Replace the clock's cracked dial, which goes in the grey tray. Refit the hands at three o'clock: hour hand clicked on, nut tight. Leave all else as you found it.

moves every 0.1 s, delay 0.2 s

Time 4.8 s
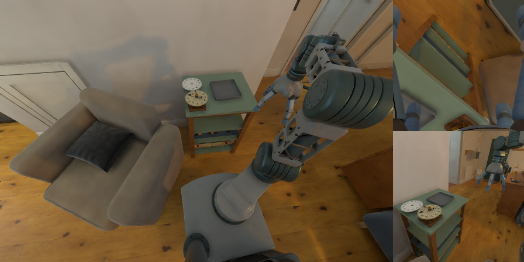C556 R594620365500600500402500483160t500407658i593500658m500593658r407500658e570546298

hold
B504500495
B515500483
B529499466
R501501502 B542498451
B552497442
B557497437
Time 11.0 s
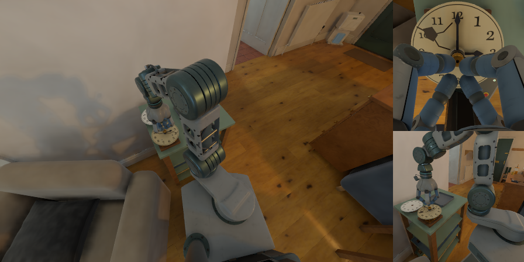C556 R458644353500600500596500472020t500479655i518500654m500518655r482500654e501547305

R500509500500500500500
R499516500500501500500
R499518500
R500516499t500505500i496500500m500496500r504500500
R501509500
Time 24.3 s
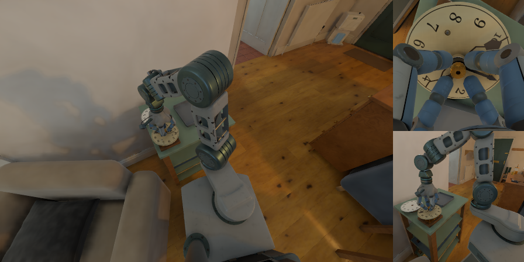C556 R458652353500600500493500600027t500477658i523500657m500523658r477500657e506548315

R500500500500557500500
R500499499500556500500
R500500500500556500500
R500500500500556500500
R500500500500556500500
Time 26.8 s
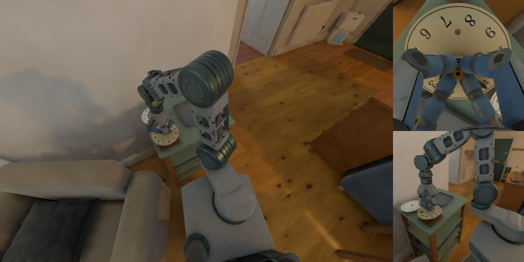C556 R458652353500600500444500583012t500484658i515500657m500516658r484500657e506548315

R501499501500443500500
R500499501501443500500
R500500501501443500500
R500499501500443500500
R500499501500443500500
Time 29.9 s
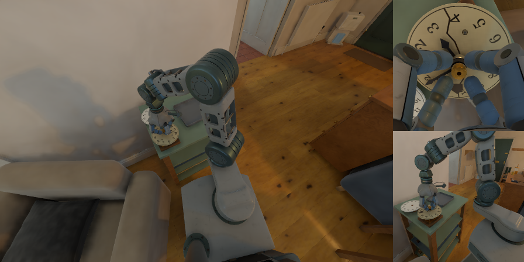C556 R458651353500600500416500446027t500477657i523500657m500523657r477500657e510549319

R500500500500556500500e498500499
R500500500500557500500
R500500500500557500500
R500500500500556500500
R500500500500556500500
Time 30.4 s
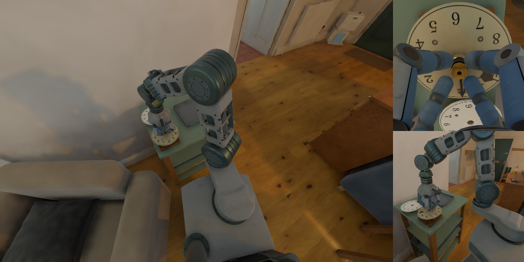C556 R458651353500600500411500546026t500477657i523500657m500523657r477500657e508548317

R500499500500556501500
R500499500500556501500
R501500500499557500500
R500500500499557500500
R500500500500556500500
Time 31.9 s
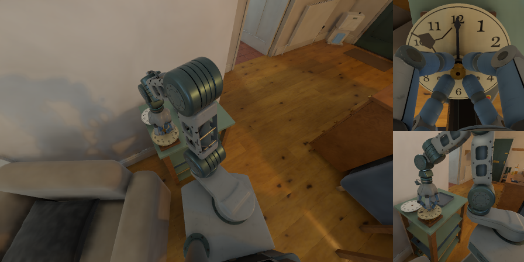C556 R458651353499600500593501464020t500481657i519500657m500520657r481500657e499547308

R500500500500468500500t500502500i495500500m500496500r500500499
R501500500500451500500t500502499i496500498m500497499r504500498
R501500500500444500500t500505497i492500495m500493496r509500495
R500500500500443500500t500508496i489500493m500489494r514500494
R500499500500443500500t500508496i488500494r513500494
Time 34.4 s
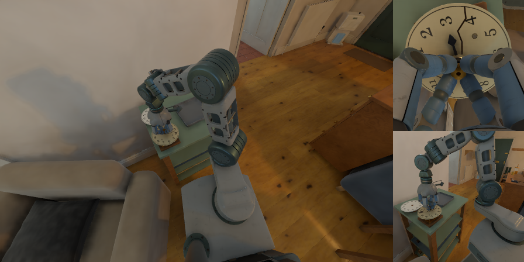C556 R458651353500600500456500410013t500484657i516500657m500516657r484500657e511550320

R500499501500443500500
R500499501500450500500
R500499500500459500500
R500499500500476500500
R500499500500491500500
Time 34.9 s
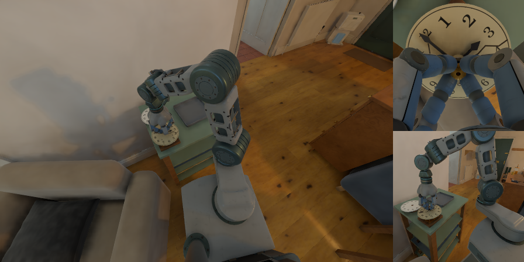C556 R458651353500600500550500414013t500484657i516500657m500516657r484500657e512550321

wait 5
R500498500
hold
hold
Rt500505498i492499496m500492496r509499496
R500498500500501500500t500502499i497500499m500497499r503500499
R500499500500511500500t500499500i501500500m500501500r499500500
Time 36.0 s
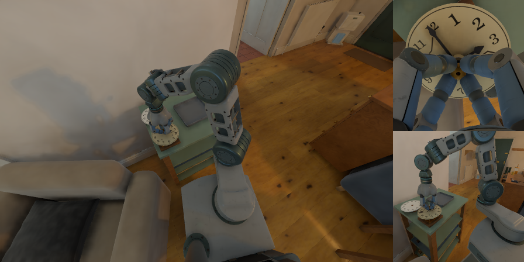C556 R458651353500600500562500422013t500484657i516500657m500516657r484500657e512551321

R500499500500524500500t500497500i503500500m500503500r497500500
R500499500500540500500t500495500i505500500m500505500r495500500
R500500500500551500500t500494500i506500500m500506500r494500500
R500500500500556500500t500496500i504500500r496500500
R500500500500557500500m500502500
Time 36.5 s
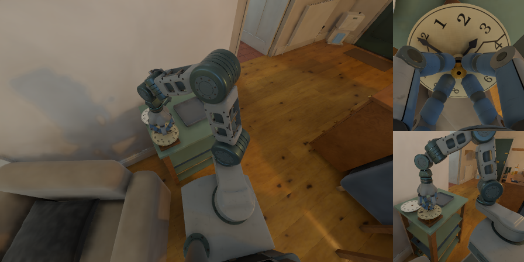C556 R458651353500600500523500403021t500480657i520500657m500520657r480500658e512550321

R500500500500557500500
R500500500500557500500
R500500500500557500500
R500500500500557500500
R501500500499556500500
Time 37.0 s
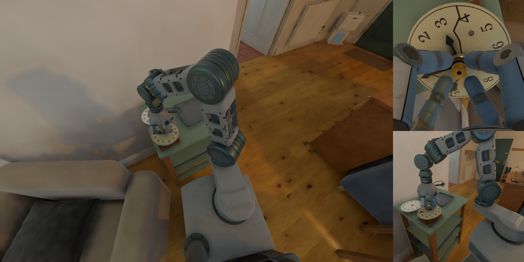C556 R458651353500600500428500431027t500477657i523500657m500523657r477500658e511549319

R501500500500556500500
R500500500500557500500
R500500499500557500500
R500500500500557500500
R500500500500557500500
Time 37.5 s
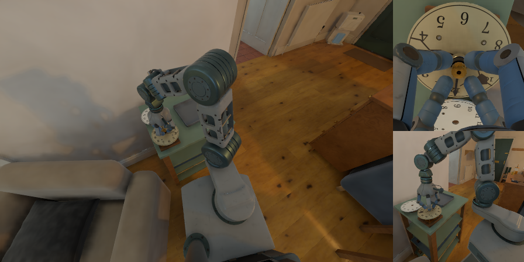C556 R458651353500600500404500528027t500477657i523500657m500523657r477500658e509548317

R500500500500557500500
R500499500500557501500
R500499500500557501500
R500500500500557500500
R500500500500556500500e496499497
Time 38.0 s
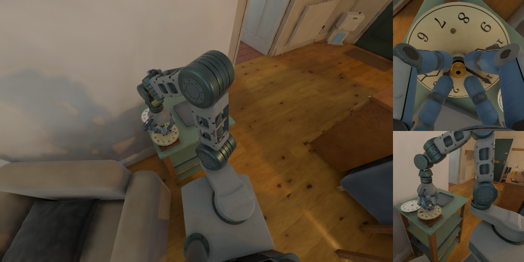C556 R458651353500600500476500597027t500477657i523500657m500523657r477500658e506548315

R500500500500556500500
R501500501500557500500
R500500500500556500500t500504500i495500500m500495500r506500500
R500500499500550500500
R500500500500540500500t500504500i495500500m500495500r506500500
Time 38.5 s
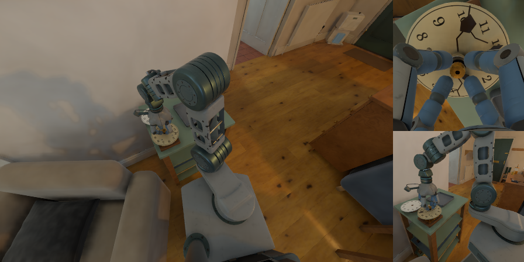C556 R458651353500600500572500570027t500477657i523500657m500523657r477500658e504547312

R500500500500517500500t500505500i495500500m500495500r506500499
R500500500500493500500i495500500m500495500r501500499
R500500500500470500500t500501500i500500499m500498500r501500499
R500500500500454500500t500502498i495500497m500495497r506500497
R500500500500446500500t500505497i491500495m500491495r512500495
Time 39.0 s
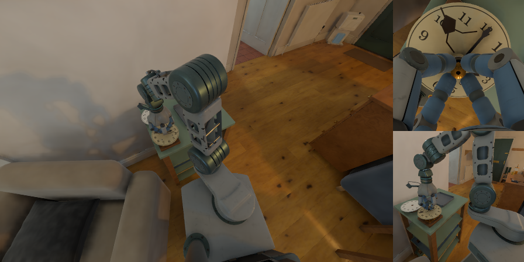C556 R458651353500600500590500543016t500483658i517500658m500517658r482500658e502547310

R500499500500445500500t500507496i487500494m500488493r514500494
R500499500500446500500m500489494
R500499500500446500500r512500494
R500499500500445501500
R500499500500445500500
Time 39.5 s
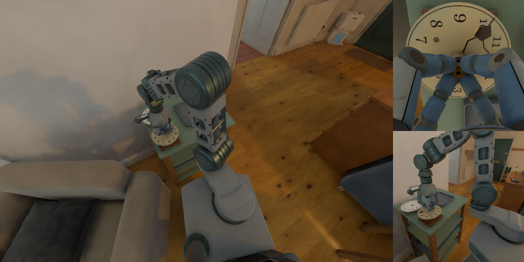C556 R458651353500600500516500599013t500484656i516500657m500516657r484500657e505548313

R500499500500445500500
R500499500500446500500
R501499500500446500500
R500499500500446500500
R500499500500445500500
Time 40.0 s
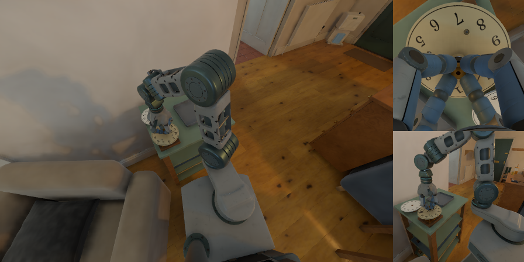C556 R458651353500600500425500566013t500484656i516500657m500516657r484500657e507548316

R500499500500445500500
R500499500500446500500
R500499500500446500500
R500499500500445500500
R500499500501445500500
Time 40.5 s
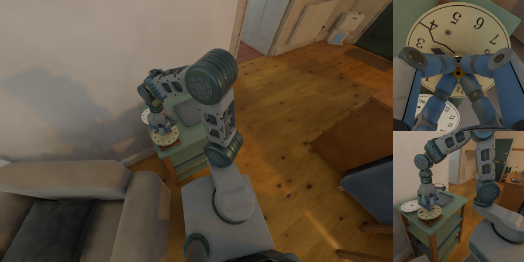C556 R458651353500600500404500473013t500484656i516500657m500516657r484500657e510549318

R501499501501446500500
R500499501500446500500
R500499500500445500500
R500499500500446500500
R500498500500452500500
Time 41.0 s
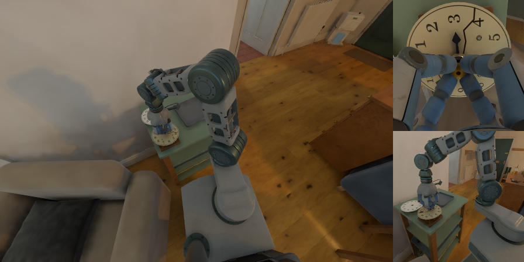C556 R458651353500600500471500404013t500484656i516500657m500516657r484500657e511550320

R500498500500461500500
R501498500500477500500
R501499500
R500500500
hold
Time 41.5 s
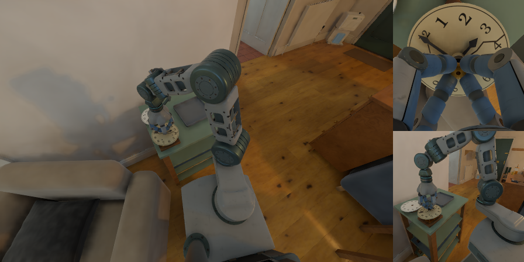C556 R458650353500600500537500407013t500484656i516500657m500516657r484500657e512550321

hold
hold
hold
R500501500
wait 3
R501494500
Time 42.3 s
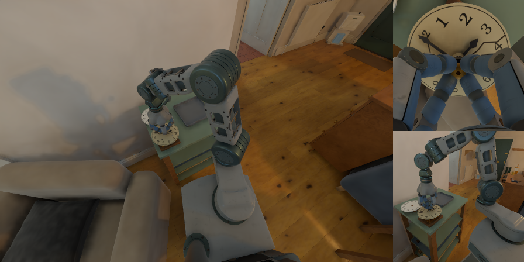C556 R458650353500600500537500407013t500484656i516500657m500516657r484500657e512550321

R502487500
R506480502501501500500
R514477505500504500500
R528481509500508500500i487499493
R542488513500511500500
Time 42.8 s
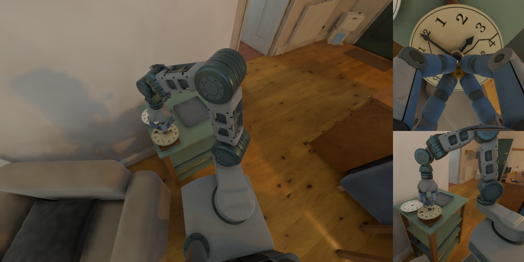C556 R460644353500600500536500407013t500484656i516500657m500516657r484500657e515549319

R551496516500513500500
R555502518500516500500
R555507518500517500500t500504499i490499495m501491496r510499496
R555511517499517499500t500503499i492499496m501493497r508499497
R553517516500517499500
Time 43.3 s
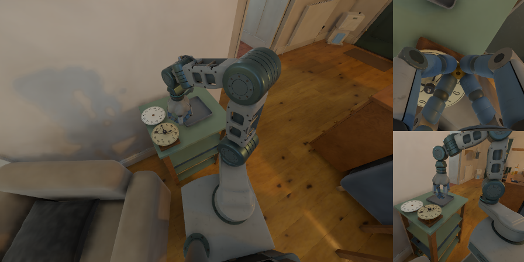C556 R484641361499600501513501401013t500484656i516500657m500516657r484500657e531547316

R550523516500517500500r508499496
R543533514500517500500t500504498i491499495m501492496r509499495
R535541511500515499500t500505498i490499495m501491496r510499495
R523545508500512499500t500506497i488499494m501490494r511499494
R513543504501508500500i488499494m501489494r512499494
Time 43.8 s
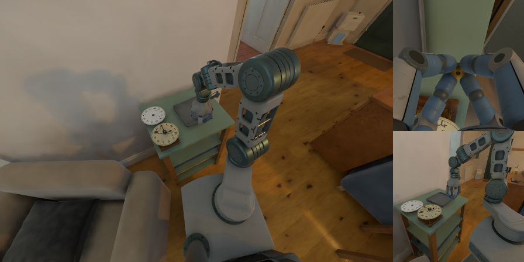C556 R509654369499600500481499402013t500483657i516500657m500516657r484500658e540547318

R505534501501504500500i488499494m501489494r512499494
R500522500i488499494
R499511500i488499494m501490495
hold
hold
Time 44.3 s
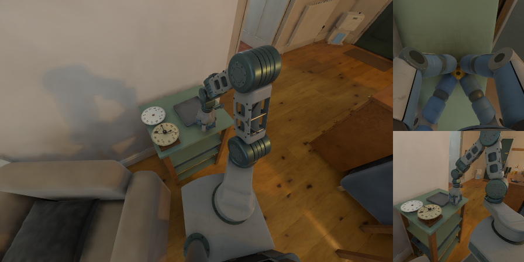C556 R515671371500600500472500404013t500484657i516500657m500516657r484500657e537551329

hold
R500501500
R500503500
R500505500
R500505500
R500505500
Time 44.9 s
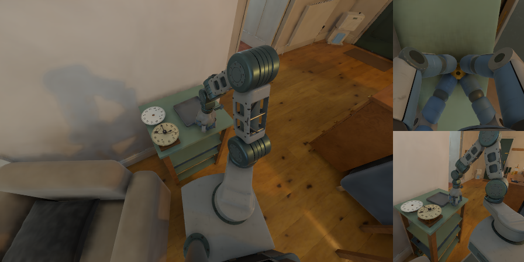C556 R515673371500600500472500404013t500484657i516500657m500516657r484500657e536551330

R500500500
hold
hold
hold
hold
hold
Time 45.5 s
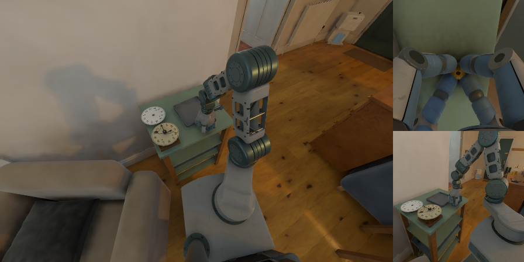C556 R514673371500600500472500404013t500484657i516500657m500516657r484500657e535552331

Ri489499494m501491495r510499495
Rt500502499i495500498m500496498r505500498
Rt500499500i501500500m500501500r499500500
Rt500497500i503500500m500502500r497500500
Rt500496500i504500500m500504500r495500500
R500500500t500493500i507500500m500507500r491500500
Rr491500500
Rr494500500
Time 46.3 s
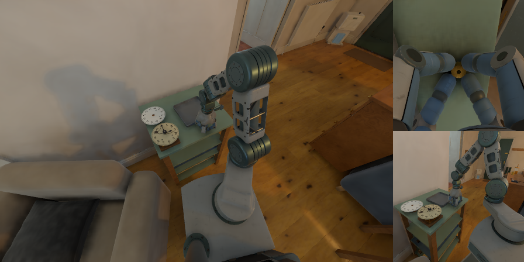C556 R515673371500600500472500404020t500480657i519500657m500519657r481500657e535552331

Rr498500500
hold
R500499500m500501500r501500500
R500494500
R500488500500501500500
R497477499500505500500
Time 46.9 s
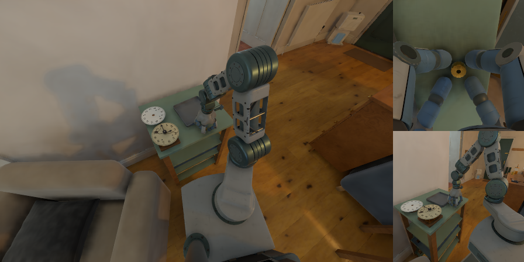C556 R515673371500600500472500404030t500475657i524500657m500524657r474500657e536552331

R492465497500512500500
R482460494500522500500
R471460491499530500500
R459466488499537500500
R452474485499541500500
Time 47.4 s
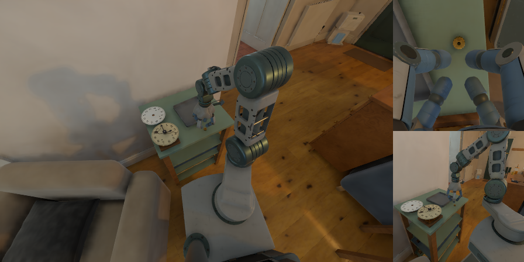C556 R509657369500600501450501413031t500475657i525500657m500525657r475500657e538548321

R448482483499542500500
R447486484499543500500
R446490483500542500500
R446493483500541500500
R449496484500537500500
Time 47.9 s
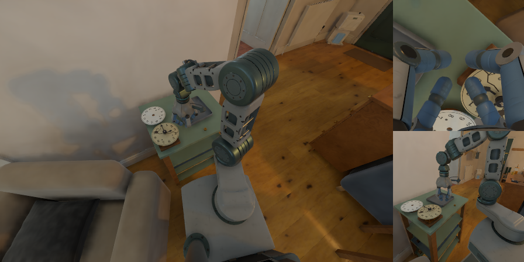C556 R483645361500600500404500471031t500475657i525500657m500525657r475500657e529546315

R454498486499531501500
R464499489500522501500
R476499492500514501500
R488500496500507501500
R496500499
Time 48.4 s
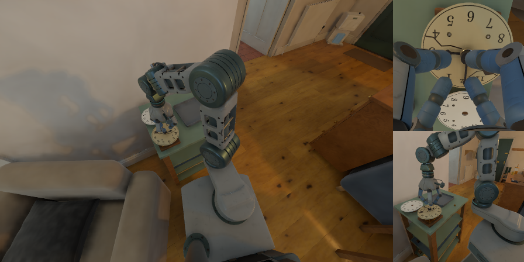C556 R460644354500600500403500525031t500475657i525500657m500525657r475500657e512547314

hold
hold
R501506499500500500500
R501512499
R500519499500501500500
R500522500
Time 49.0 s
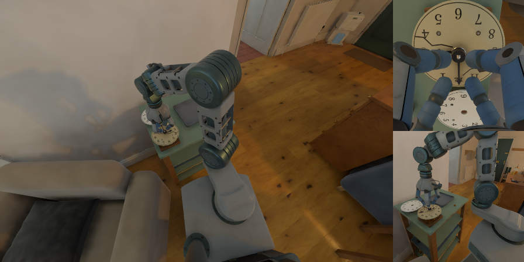C556 R458645353500600500404500529031t500475657i525500657m500525657r475500657e510547314

R500519500500501500500
R500512500t500504500i496500500m500496500r504500500
R501506500500500500500
R500502500500499500500i496500500r504500500
R500500500500498500500t500504500i495500500m500496500r504500500
